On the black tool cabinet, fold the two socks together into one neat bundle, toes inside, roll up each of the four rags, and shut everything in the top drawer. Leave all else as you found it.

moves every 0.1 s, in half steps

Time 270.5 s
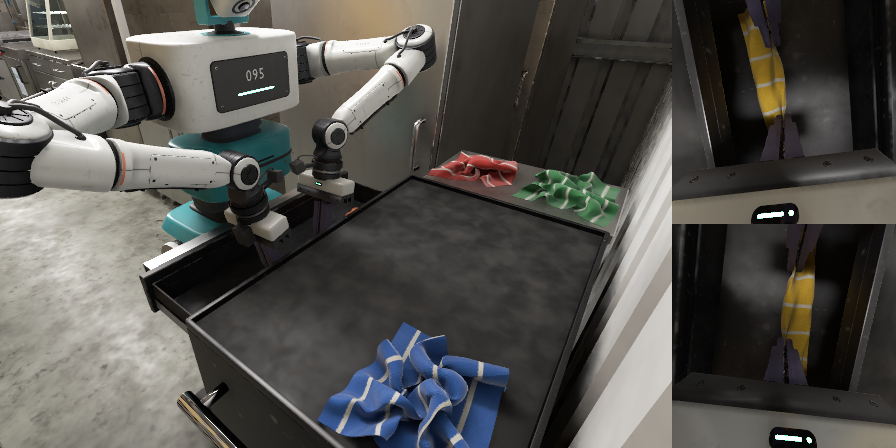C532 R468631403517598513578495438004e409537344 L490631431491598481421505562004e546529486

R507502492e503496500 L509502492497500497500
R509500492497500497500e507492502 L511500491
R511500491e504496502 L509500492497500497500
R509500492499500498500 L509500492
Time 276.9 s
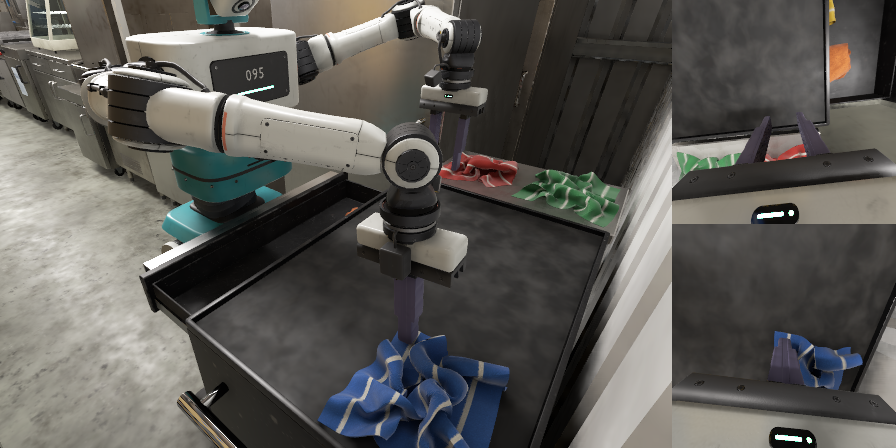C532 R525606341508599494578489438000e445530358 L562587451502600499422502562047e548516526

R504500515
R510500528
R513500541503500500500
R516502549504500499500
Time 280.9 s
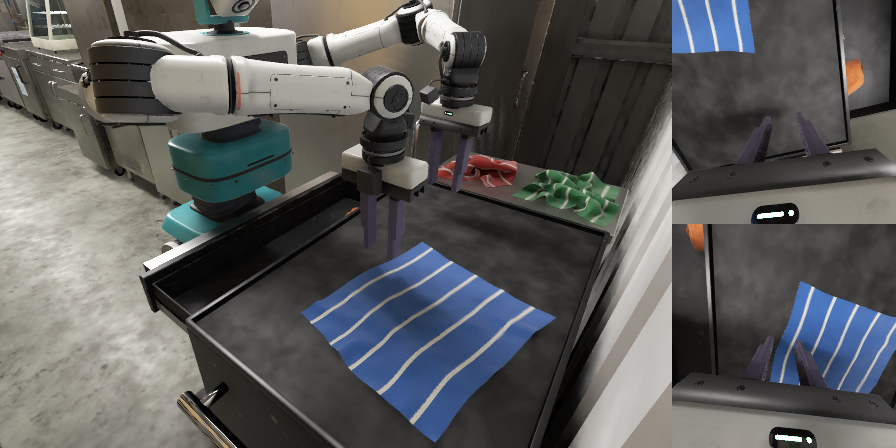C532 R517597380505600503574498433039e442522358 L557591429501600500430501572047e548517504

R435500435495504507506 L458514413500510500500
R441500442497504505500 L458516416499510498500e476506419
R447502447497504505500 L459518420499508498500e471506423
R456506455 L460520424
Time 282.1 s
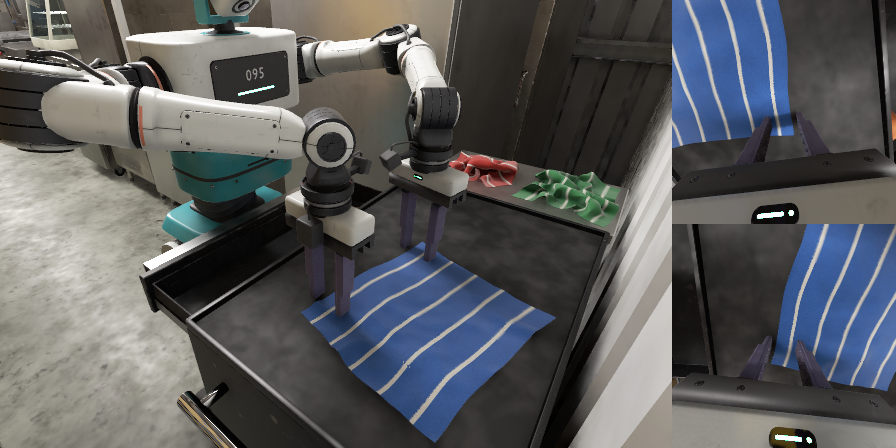C532 R496606358501600500572499431045e422526348 L538607393501600500436501577047e535527467

hold
hold
hold
R500502500
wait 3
R502504499500500500493 L500504500500500500491
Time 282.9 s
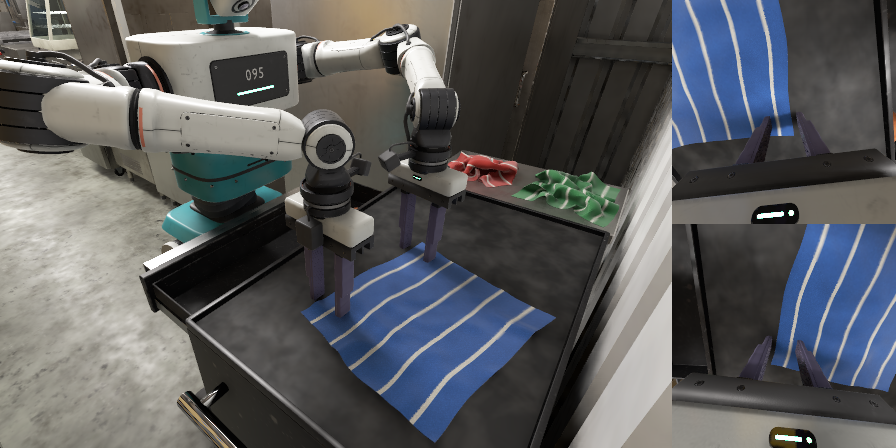C532 R496607359501600500572499430045e422527348 L538607393501600499436501577047e535527467

R505504496 L503504497
R506502495501500502487 L505504496501500502485
R505502493 L505504496
R505502493500500500493 L505504496501500502493
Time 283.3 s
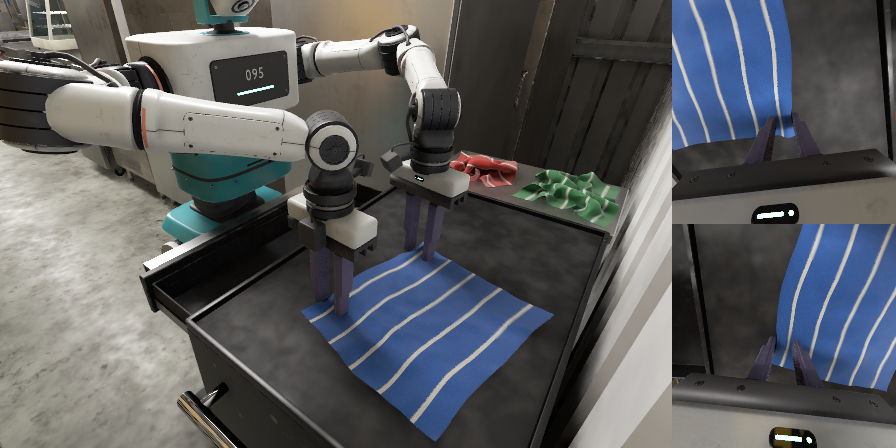C532 R497607358501600500572500431032e423527348 L538607392501600499436501577032e534528467

R507504492 L505506493
R508504494500500500493 L505506493500500500493
R508504494 L505506493
R505504493500500500493 L505506493500500500494
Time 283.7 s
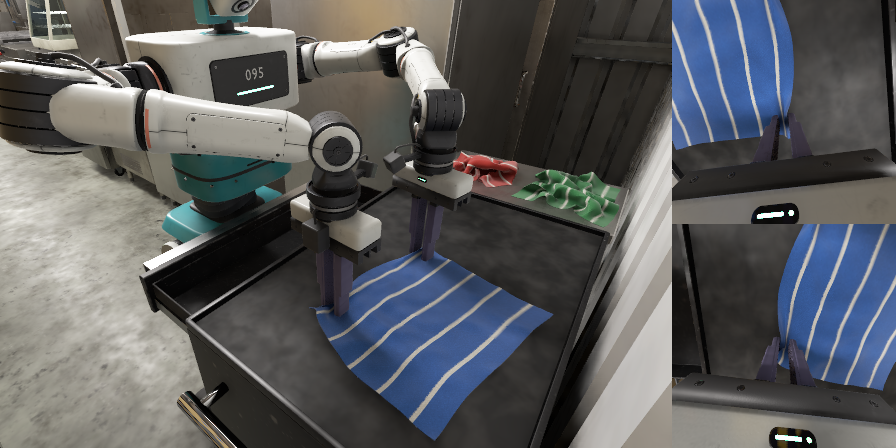C532 R499607357501600500572499430017e424527348 L539607391501600499436502577017e533529465

R505504493 L507506492
R505504493500500500495 L506506495501500502494
R507504492501500502495 L506508495501502502494
R506504495 L505508496
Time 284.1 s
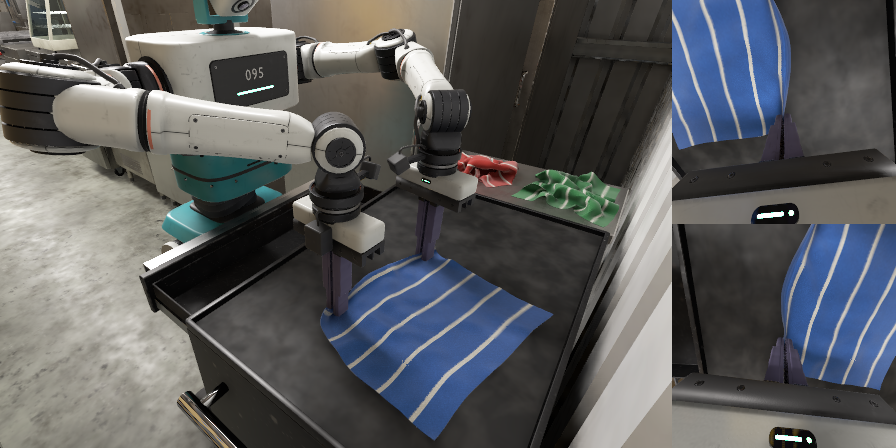C532 R500607355501600500572499430003e425527349 L541607390501600499436501577003e532530464

L503508497
hold
hold
hold
hold
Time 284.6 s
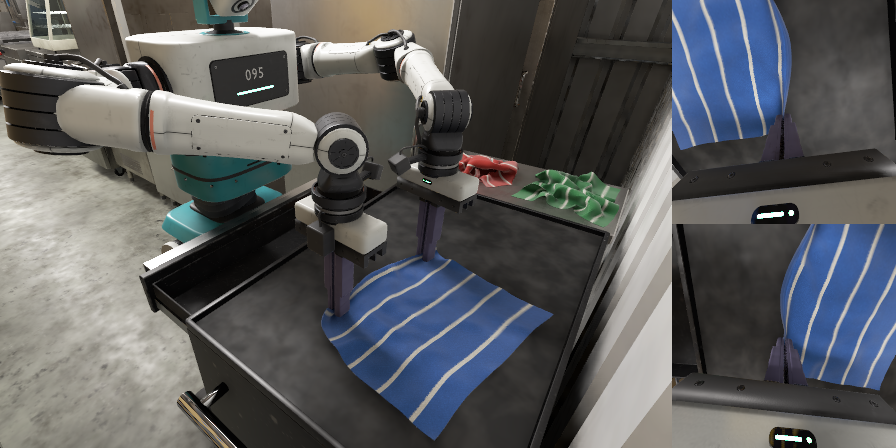C532 R500607355500600500572500430003e426527349 L541607389501600499436501577003e532530464

R497502505 L494504512500496500500
R494500515502498499500 L489500524500494503500
R490496526505498496500 L482496538499490506500
R485492533505498496500 L476492547498488507500
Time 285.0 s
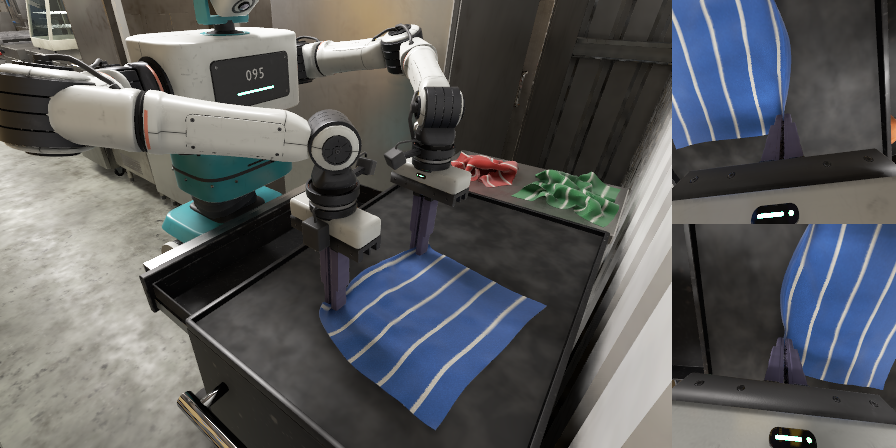C532 R498606359502600502573500431003e424527348 L538606395499600498432500573003e536527469

R479490535505496496500 L470492552497488505500
R476494537503496497500 L464494552497490505500
R471498541503496497500 L457496558498492504500
R466498548503496497500 L450498563498492504500
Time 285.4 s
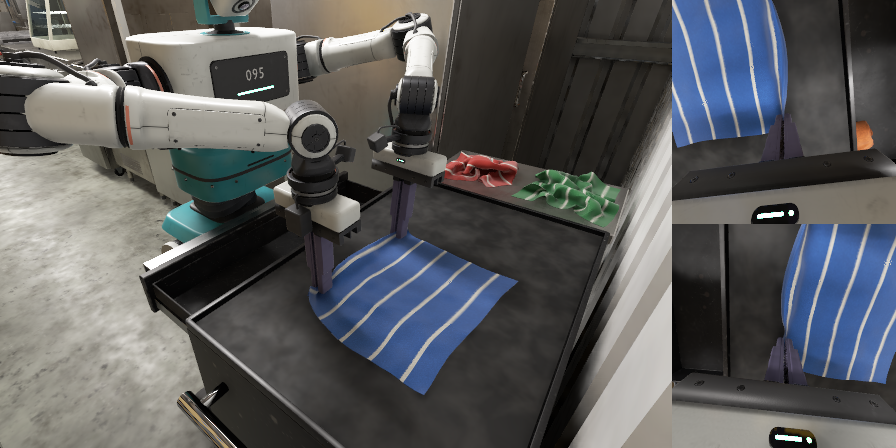C532 R492605368504600504575499434003e418527347 L529605407497600495427501568003e543523482

R462498551502496499500 L446498564500492503500
R463500550503494500500 L448498563500492503500e511478542
R469500541504494499500 L455500552500494503500e508480535
R474500531504496499500 L466500540501494504500
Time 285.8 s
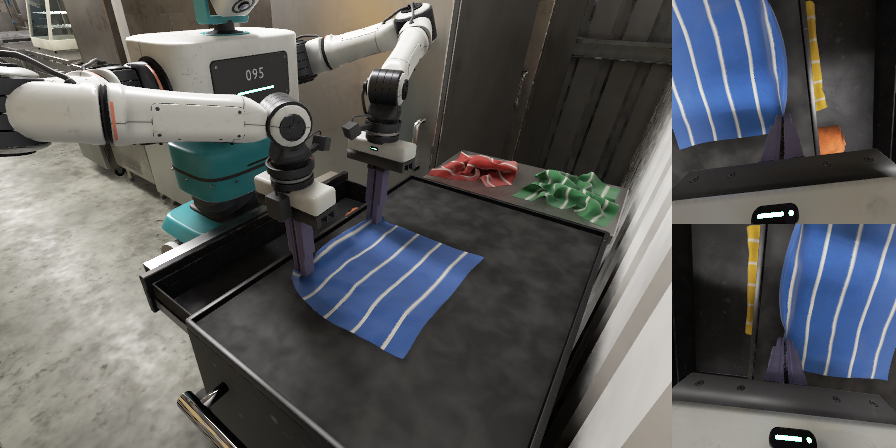C532 R485605378506600506577499436003e413526346 L518605420496600494423501564003e546518492

R485498520508496507500 L480498523506494511500
R495496507513498513500 L493496508510496515500
R502496499518500519500 L502496499516498520500
R503494497520500522500e539500507 L503494497519500523500
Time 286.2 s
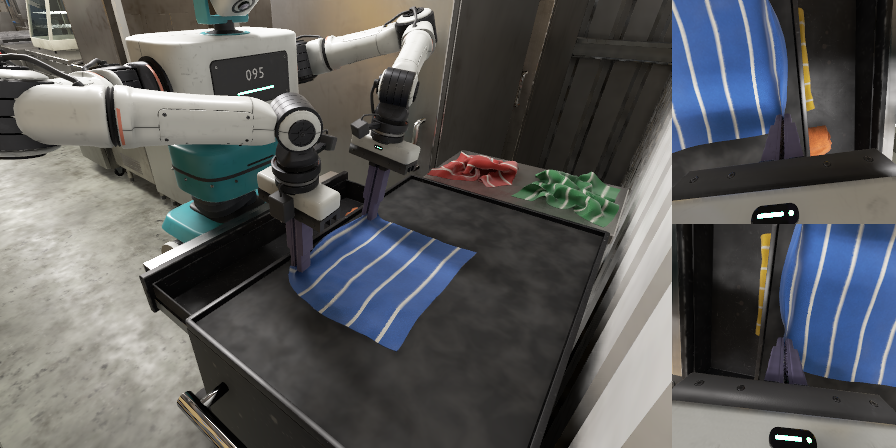C532 R484604379495599516577514438003e415527346 L517604421483599502422485561003e547520492

R505494496522500524500 L505492496518500526500
R506494495522500524500 L505496496518500526500
R506498495520500525500 L506500495518500526500
R508500494519500523500 L507500492520500525500
